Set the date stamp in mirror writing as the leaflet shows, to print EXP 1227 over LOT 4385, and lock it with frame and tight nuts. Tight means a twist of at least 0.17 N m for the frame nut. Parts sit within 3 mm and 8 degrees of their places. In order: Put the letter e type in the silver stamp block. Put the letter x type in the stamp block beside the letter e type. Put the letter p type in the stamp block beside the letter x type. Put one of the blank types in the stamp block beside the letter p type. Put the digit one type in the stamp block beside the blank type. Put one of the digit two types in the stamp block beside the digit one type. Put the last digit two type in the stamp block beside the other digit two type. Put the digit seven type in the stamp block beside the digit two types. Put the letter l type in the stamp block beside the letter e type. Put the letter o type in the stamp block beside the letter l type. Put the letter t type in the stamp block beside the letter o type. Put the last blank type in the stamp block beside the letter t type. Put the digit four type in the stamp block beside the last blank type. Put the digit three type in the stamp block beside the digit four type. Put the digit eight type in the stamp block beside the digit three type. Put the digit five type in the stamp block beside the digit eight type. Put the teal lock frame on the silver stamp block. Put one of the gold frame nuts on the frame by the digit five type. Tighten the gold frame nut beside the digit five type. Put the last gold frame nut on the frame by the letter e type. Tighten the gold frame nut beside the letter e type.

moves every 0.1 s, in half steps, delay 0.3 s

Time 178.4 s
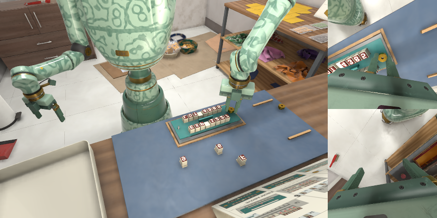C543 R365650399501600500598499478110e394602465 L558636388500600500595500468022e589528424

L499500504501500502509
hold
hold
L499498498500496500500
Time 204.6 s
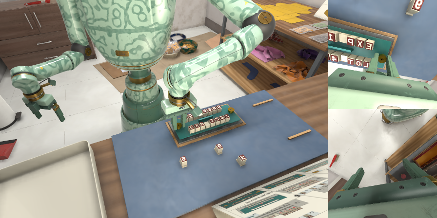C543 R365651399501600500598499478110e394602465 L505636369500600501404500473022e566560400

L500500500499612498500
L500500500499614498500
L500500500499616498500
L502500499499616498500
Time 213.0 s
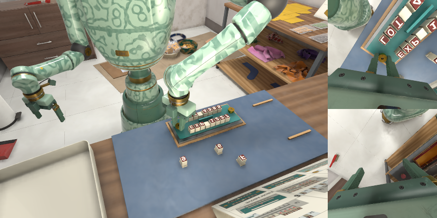C543 R364651399501600500598499478110e394602465 L505637370499600501572501431022e560538384

hold
L500500500500482500500
L500500500500458500500
L500500500500426500500
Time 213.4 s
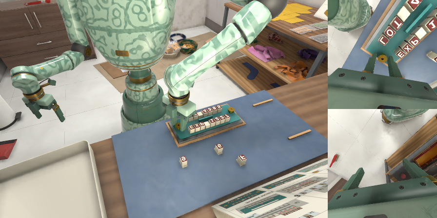C543 R365650399501600500598499478110e394602465 L505637370499600501572501430031e560538384

L500498500500402500500
L500498500500388500500
L499500503500386500500
L501500502500386500500
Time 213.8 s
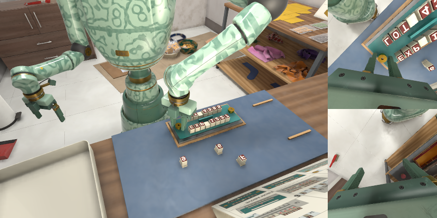C543 R365651399501600500598499478110e394602465 L505637370499600501589501454031e561540385

L500500500500384500500
L500500500500386500500
L499500503500386500500
L498500501500386500500
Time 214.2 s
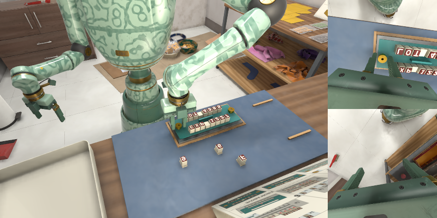C543 R365651399501600500598499478110e394602465 L505637370500600501594500535031e563544389

L500500500500384500500
L500500500500386500500e506514511
L501498502500386500500
L501498502500384500500
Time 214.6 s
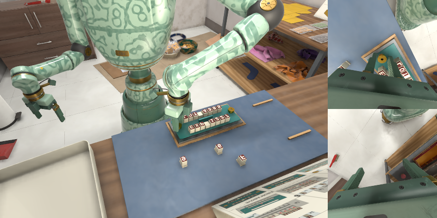C543 R365651399501600500598499478110e394602465 L505637370500600501536499593031e565549392

L500500500500384500500
L498500501500386500500
L498500501499386498500
L499500503499386498500
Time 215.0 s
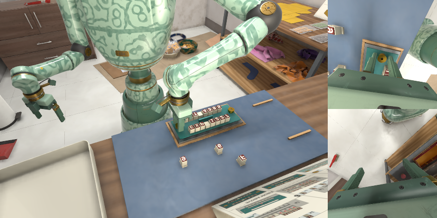C543 R365651399501600500598499478110e394603465 L505637370499600501453498588031e566553394

L501500502500384500500
L501500502500386500500
L500500500500386500500
L500500500500384500500e498516511
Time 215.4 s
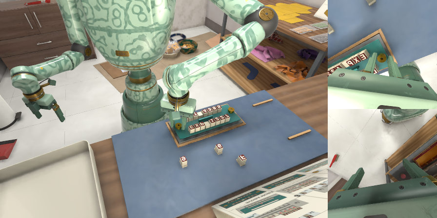C543 R365651399501600500598499478110e394603465 L505637370500600501403499524031e566557397

L501500502502386499500
L500498500502386499500
L500500500501388497500
L501500502499404498500
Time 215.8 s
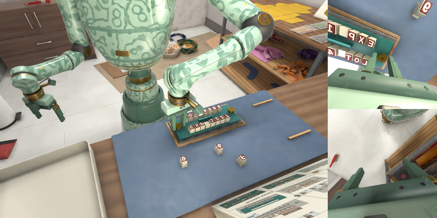C543 R365651399501600500598499478110e394603465 L505637370499600501418500443031e566561401

L501500502500428500485
L498498501500460500500
hold
L499500504500498500500
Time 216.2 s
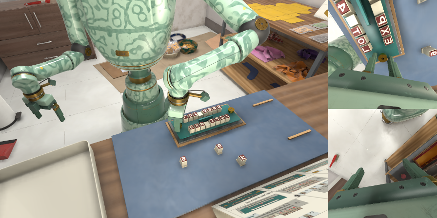C543 R365651399501600500598499478110e394602465 L505637370500600501483501401031e566566404

L499500504500502500500
L499500504502520499494
L499500503502546499500
L499500503500576500500
